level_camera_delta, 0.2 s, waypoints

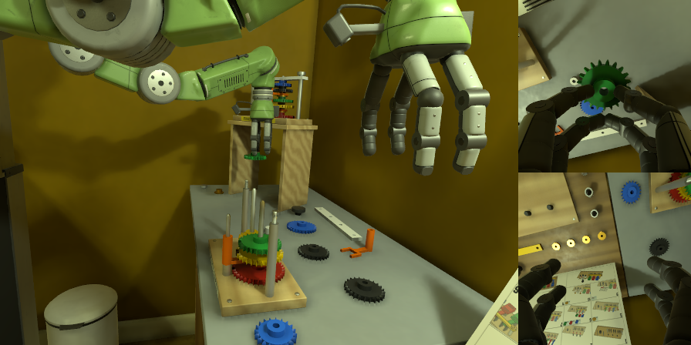R 161 31 319, 9 100 0, -4 0 100, 100, tips 18 -58 146, 18 58 146, -18 58 146, -18 -58 146. L 14 113 906, 3 100 0, 11 0 99, 20, tips 18 17 147, 18 -19 146, -18 -5 142, -18 6 142. Base. Camera 335, 1 20 98, 100 -5 0

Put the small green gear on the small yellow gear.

R500499500500500500501t500500500i500500501m500500501r500500501 L499499501500500500485t500486494i502521492m500507497r500492497 B500500500
